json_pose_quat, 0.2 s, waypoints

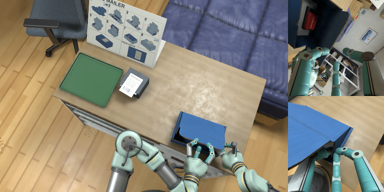R 509 -205 851, 61 27 -74, -3 -93 -37, 2, tips 0 -13 145, 6 3 143, -5 5 143. L 473 -85 985, 89 -20 -41, 38 81 44, 40, tips 0 28 146, 24 -14 147, -24 -14 147. Base. Camera 267 112 2052, 33 7 -94, 19 -98 0
{"right": {"position": [0.509, -0.205, 0.851], "rotation": [0.171, -0.931, 0.075, -0.315], "gripper": 0.002, "thumb": [0.000, -0.013, 0.145], "index": [0.006, 0.003, 0.143], "middle": [-0.005, 0.005, 0.143]}, "left": {"position": [0.473, -0.085, 0.985], "rotation": [0.538, 0.297, 0.785, 0.078], "gripper": 0.040, "thumb": [0.000, 0.028, 0.146], "index": [0.024, -0.014, 0.147], "middle": [-0.024, -0.014, 0.147]}, "base": [0.000, 0.000, 0.000]}

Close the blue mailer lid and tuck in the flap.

{"right": {"position": [0.509, -0.205, 0.850], "rotation": [0.172, -0.931, 0.074, -0.313], "gripper": 0.000, "thumb": [0.000, -0.001, 0.139], "index": [-0.006, -0.004, 0.135], "middle": [0.005, -0.003, 0.135]}, "left": {"position": [0.476, -0.086, 0.981], "rotation": [0.536, 0.295, 0.787, 0.078], "gripper": 0.038, "thumb": [0.000, 0.026, 0.146], "index": [0.023, -0.013, 0.146], "middle": [-0.022, -0.013, 0.147]}}
